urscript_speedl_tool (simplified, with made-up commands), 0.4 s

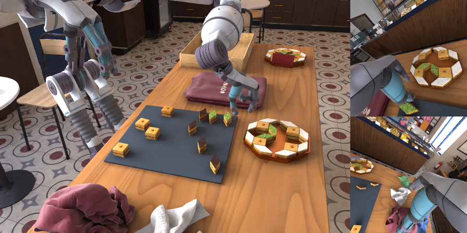R -210 246 630, 0 100 0, 79 0 -61, 119, tips 21 -14 152, 30 130 154, 6 130 155. L 225 570 915, 2 100 -1, -97 2 -25, 21, tips 21 -30 154, 22 -87 155, 9 -54 92. Base. Camera 652, -2 54 84, 100 5 0

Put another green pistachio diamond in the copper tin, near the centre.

right: speedl(in_tool([0.000, 0.000, 0.000, 0.00, 0.00, 0.00]), a=5)
right: rq_move(0)
right: set_thumb([0.000, 0.000, 0.000])
right: set_index([0.000, 0.000, 0.000])
right: set_middle([0.000, 0.000, 0.000])
left: speedl(in_tool([-0.072, 0.073, 0.022, 0.01, 0.01, 0.20]), a=5)
left: rq_move(210)
left: set_thumb([0.000, 0.000, 0.000])
left: set_index([0.000, 0.000, 0.000])
left: set_middle([0.000, 0.000, 0.000])
set_base([0.000, 0.000, 0.000])
